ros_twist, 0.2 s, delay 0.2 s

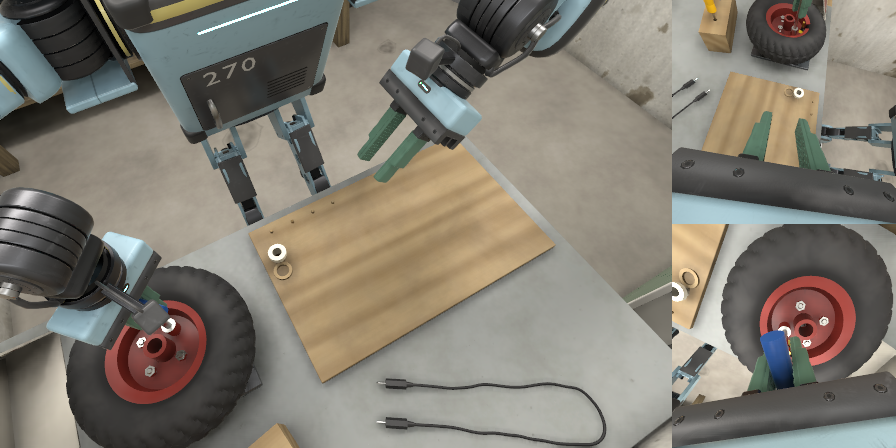R 428 -301 139, 0 1 -100, 70 -71 0, 17. L 426 38 234, 0 -67 -74, -100 0 0, 30. Base. Camera 675 -144 620, -44 21 -87, 48 87 -3

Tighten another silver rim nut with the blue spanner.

right_twist: {linear: {x: 0.000, y: 0.000, z: 0.000}, angular: {x: 0.00, y: 0.00, z: -1.93}}
right_gripper: {position: 0.000}
left_twist: {linear: {x: 0.000, y: 0.000, z: 0.000}, angular: {x: 0.00, y: 0.00, z: 0.00}}
left_gripper: {position: 0.030}
cmd_vel: {linear: {x: 0.000, y: 0.000}, angular: {z: 0.00}}
